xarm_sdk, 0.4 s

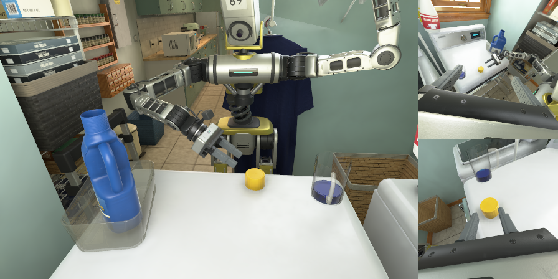R 521 -10 1065, 20 83 -52, 97 -23 0, 44. L 272 285 1463, 62 -63 -47, -71 -70 0, 110. Camera 1144 31 1453, -87 -16 -46, -15 99 -5
right.set_servo_cartesian([521.4, -10.0, 1065.1, -179.8, -58.4, 76.4])
right.set_gripper_position(341)
left.set_servo_cartesian([272.0, 285.4, 1462.7, 179.9, -62.1, -45.1])
left.set_gripper_position(850)

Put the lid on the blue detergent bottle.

right.set_servo_cartesian([521.8, -3.2, 1057.0, -180.3, -55.1, 77.1])
left.set_servo_cartesian([271.8, 285.0, 1462.9, 179.9, -62.1, -45.2])
